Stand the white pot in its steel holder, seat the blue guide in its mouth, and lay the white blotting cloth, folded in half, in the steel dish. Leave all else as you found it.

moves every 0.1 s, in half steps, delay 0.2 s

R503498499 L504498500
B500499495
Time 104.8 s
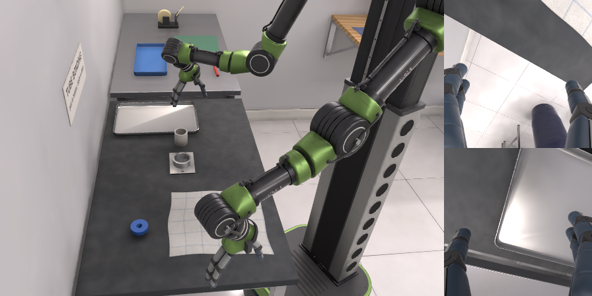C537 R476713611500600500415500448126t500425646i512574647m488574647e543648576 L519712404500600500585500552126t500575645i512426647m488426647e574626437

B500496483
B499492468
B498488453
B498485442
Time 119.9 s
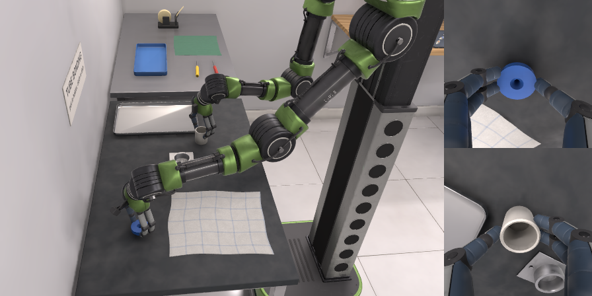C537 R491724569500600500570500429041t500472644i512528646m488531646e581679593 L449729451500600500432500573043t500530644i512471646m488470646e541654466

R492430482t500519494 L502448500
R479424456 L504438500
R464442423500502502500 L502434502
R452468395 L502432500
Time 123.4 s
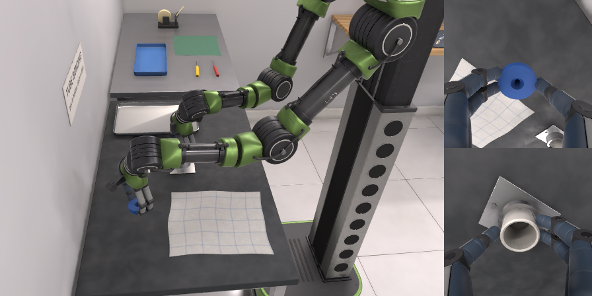C537 R474722534500600497568498427048t500468645i512532646m488534646e556672573 L449706451500600501432500573043t500531645i512471646m488470646e543656466

R512422506504498502500t500499500i500501500m500499500 L511498530498498500500
R540426525506488500500m500499500 L521498562
R573446543504478500500 L528496591500496500500
R599470562502470500500 L538496615500496500500
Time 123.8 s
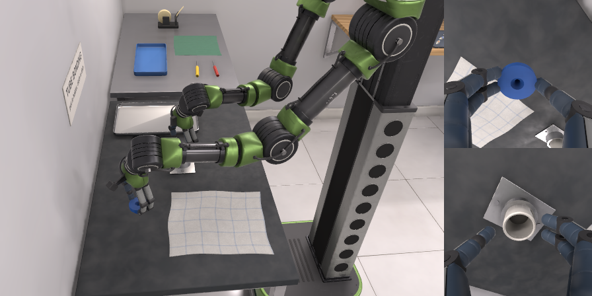C537 R475714534499600498568499427062t500460645i512539646m488539646e556671573 L449707453500600500432500573043t500531645i512471646m488470646e544657467

R611484568500466500500 L543496629500494500500
R615492572500464500500 L545496635500494500500
R615494570502464498500 L545498637500494500500
R609496566502466498500 L543498635500494500500
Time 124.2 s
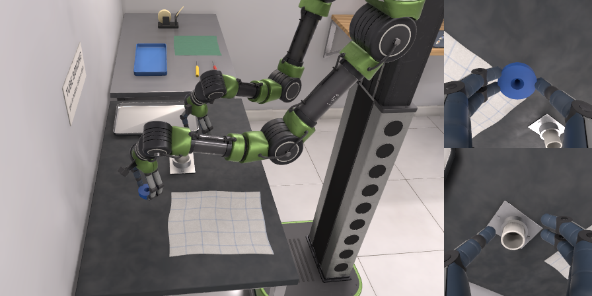C537 R488707542499600499578500438061t500461645i512538646m488539646e569677582 L454706469500600500430500571043t500531645i512471646m488470646e551664475

R597496558500470498500 L543500635500494500500
R577498546500476500500 L545498635500494500500
R553498533500484500500 L545498635500494500500
R532498519500490500500 L545498637500494500500
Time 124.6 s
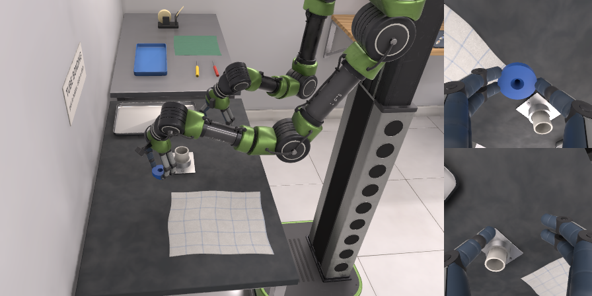C537 R506706553500600500589500454061t500461645i512538646m488539646e586680595 L461706492500600500427500569043t500531645i512471646m488470646e559669484

L543500635
L541498629500496500500
L540498617502496500500
L532498593502496500500
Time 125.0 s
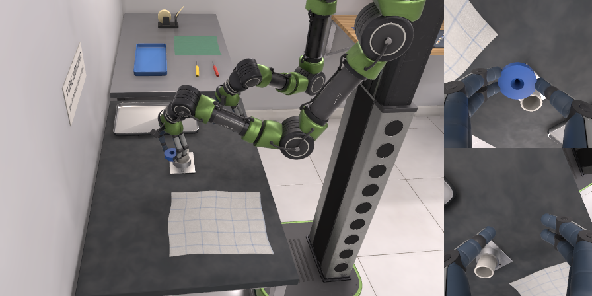C537 R513706558499600500592500461061t500461645i512538646m488539646e593679601 L468706514500600499425501566043t500531645i512471646m488470646e564672492

L525498567
L515498538500498500500
hold
hold
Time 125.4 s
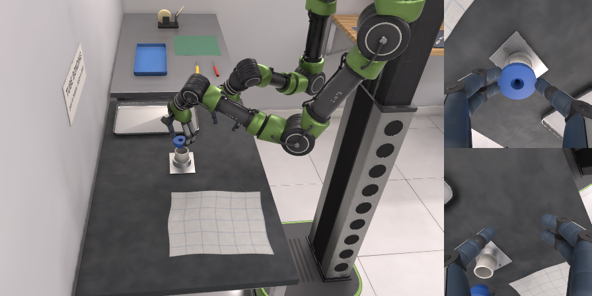C537 R513706558500600500592500462061t500461645i512538646m488539646e594679601 L474706531500600500424500565043t500531645i512471646m488470646e567672497

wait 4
R502500498 L502498498
hold
hold
hold
L500506498
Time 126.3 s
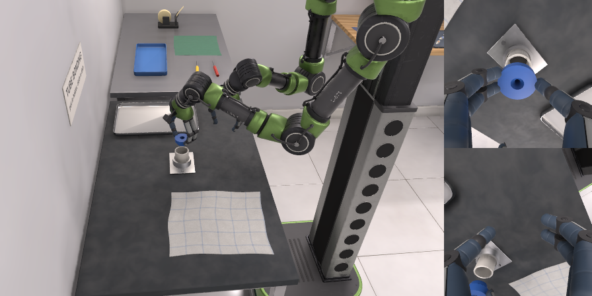C537 R513706557500600500592500461061t500461645i512538646m488539646e593679601 L474706533500600499423501564043t500531645i512471646m488470646e567672497

L500516498
L500530498
L500542496
L500546496
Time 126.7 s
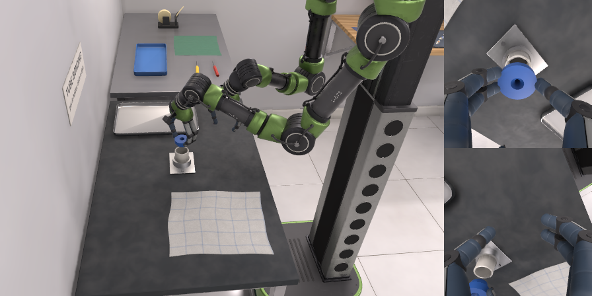C537 R513706557500600500592500461061t500461645i512538646m488539646e593679601 L474708533500600499423501564043t500531645i512471646m488470646e568673497

L502544498
L502534500
L502524500
L502514500
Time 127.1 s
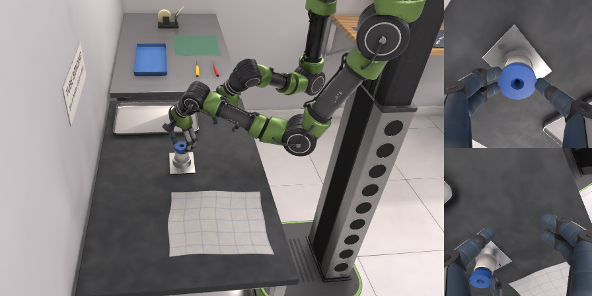C537 R513706557500600500592500461061t500461645i512538646m488539646e593679601 L474715533501600499423501564043t500531645i512471646m488470646e569673497

hold
hold
hold
L502500498t500491498i500507498m500508498
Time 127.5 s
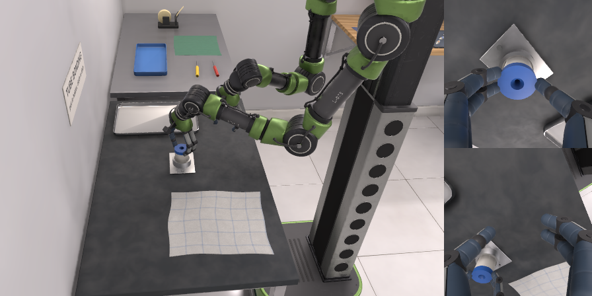C537 R513706557500600500592500461061t500461645i512538646m488539646e593679601 L474717533500600499423501564043t500531645i512471646m488470646e569673497

Lt500499500i500500501m500500501
L502498500t500502500i500499500m500499500
R502498498 L502496500t500503500i500498500m500497500
R502498492 L502492500t500504500i500497500m500497500
R500500482500498500500 L502488500t500508500i500491500m500492500
R501500472500494500500 L502478500i500491500
R499500460500492500500 L504468496502498500500t500503500i500495500m500497500
R497502448500490500500 L510454476502494500500i500499500
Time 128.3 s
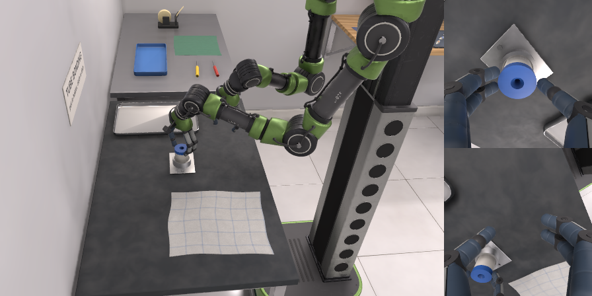C537 R513706556500600500592500462061t500461645i512538646m488539646e593680600 L474716533500600499423501564053t500536645i512467646m488466646e569673497

R495502438500488500500 L521448450502488500500
R495502428500484500500 L534460417500482502500
R496502420500484500500 L542478393500476500500
R494502414500482500500 L551494377500472500500
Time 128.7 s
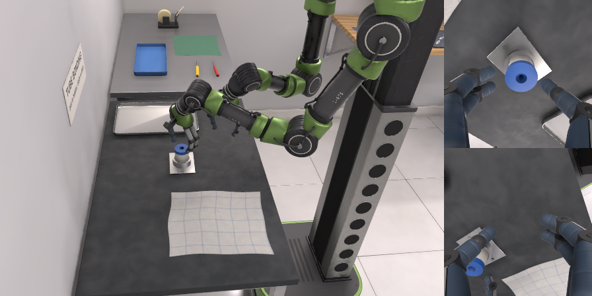C537 R512707549500600500594500467061t500461645i512538646m488539646e589680597 L475710530500600500422500562060t500539645i512462646m488462646e570674496

R494502412500482500500 L553500373500470500500
R494502412500482500500 L553502371500468500500
R494502414500482500500 L553502371498468500500
R494502414498482500500 L553502371498468498500
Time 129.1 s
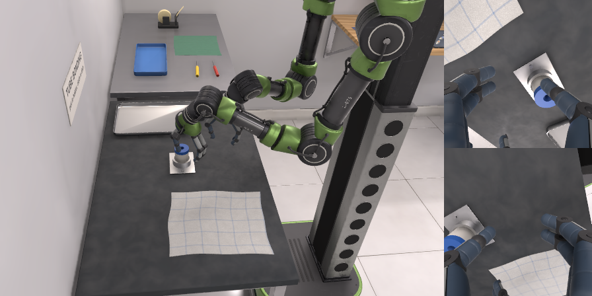C537 R511707535500600500597500476061t500461645i512538646m488539646e583680591 L482708511499600501413499550060t500539645i512462646m488462646e580677490

R492502414498482500500 L553502371498470498500
R492502414498482500500 L553502373498470500500
R494502414500482500500 L553502373498470500500
R494502414500484500500 L551502373498468500500
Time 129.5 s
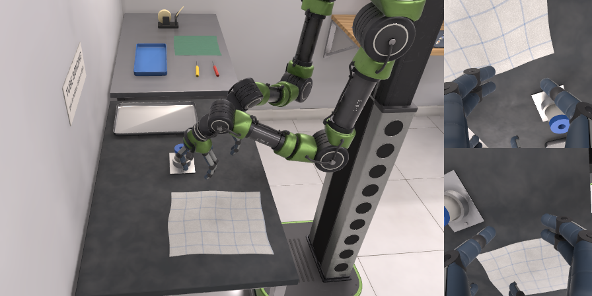C537 R509708521500600500599500486061t500461645i512538646m488539646e577678583 L491708489500600501406499533060t500539645i512462646m488462646e590679486

R494502414498484502500 L551502371498468500500
R494502420498484502500 L551502371498468500500
R495502426498484500500 L553502373498470498500
R495502438500486500500 L550500381498472498500
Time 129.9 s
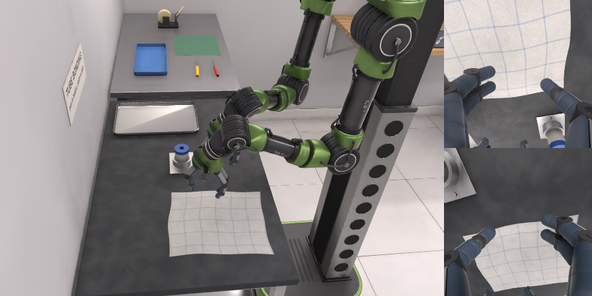C537 R508709506500600501600500496061t500461645i512538646m488539646e572676574 L499709468499600501401499516060t500539645i512462646m488462646e596680485

R495500448500488500500 L546500391498474500500
R497500460 L536500415498478500500
R499500470498494500500 L525500440498486500500
L515498468498492500500
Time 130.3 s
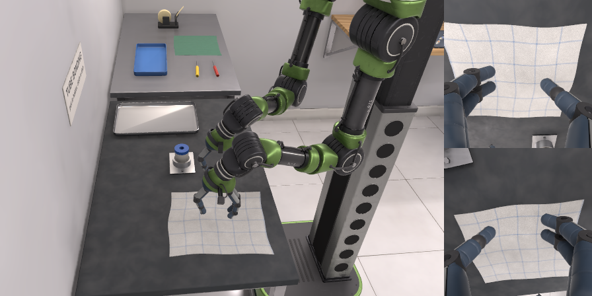C537 R507709494500600501600500504061t500461645i512538646m488539646e569673566 L507709447500600501400500499060t500539645i512462646m488462646e598680485

hold
R502498500
hold
hold
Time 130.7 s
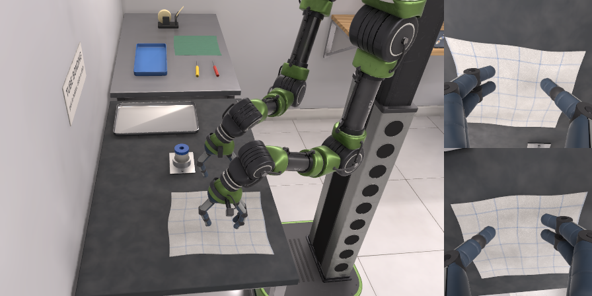C537 R506709490500600500600500507061t500461645i512538646m488539646e568672564 L510709439499600500400499493060t500539645i512462646m488462646e598680484

hold
hold
R500498504 L500498504
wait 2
R502500504
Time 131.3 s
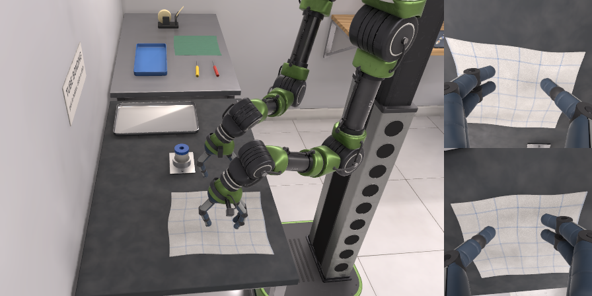C537 R506709490500600500600500507061t500461645i512538646m488539646e568672564 L510709439500600500400500493060t500539645i512462646m488462646e598680484

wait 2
R502498502
R502502502 L502504502
R500512502 L500514502
R498532504 L498532500500500498500
R496556504500500498500 L494554498500502496500
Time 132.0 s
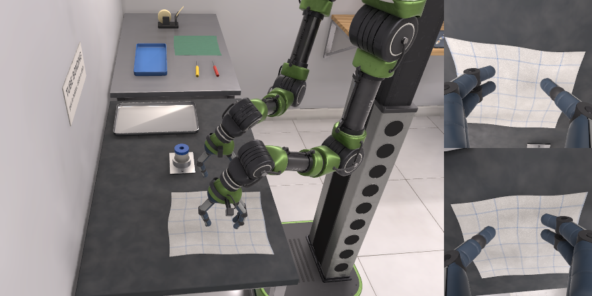C537 R506710490500600500600500507061t500461645i512538646m488539646e568672564 L510710440499600500400499493060t500539645i512462646m488462646e598680484

R494574504 L492572498
R494582504500502498500 L492582498500502498500
R496578504 L494578500
R500566502 L498566502
